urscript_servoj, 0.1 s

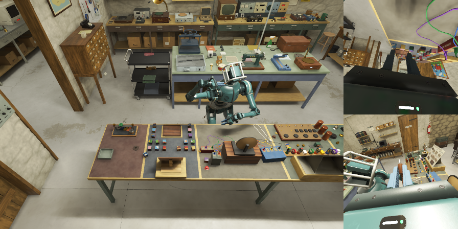R joints 132 71 -70 86 -18 77 -24, 307 -262 1493, 17 98 -10, 98 -17 0, 11. L joints 58 4 -65 93 -93 70 142, 340 -183 969, -31 -69 -65, 91 -41 0, 31. Torso joints 394. Base. Camera 1552 -1057 2500, -69 16 -71, 25 97 -2
servoj([2.3008, 1.2470, -1.2197, 1.5043, -0.3184, 1.3463, -0.4208]) # right
rq_move(228) # right
servoj([1.0069, 0.0746, -1.1406, 1.6248, -1.6246, 1.2301, 2.4748]) # left
rq_move(183) # left
set_torso([0.394])
set_base([0.000, 0.000, 0.0000])

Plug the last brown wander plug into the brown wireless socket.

rq_move(254) # right
servoj([1.0059, 0.0698, -1.1442, 1.6227, -1.6308, 1.2249, 2.4769]) # left
set_base([0.000, 0.000, -0.0001])
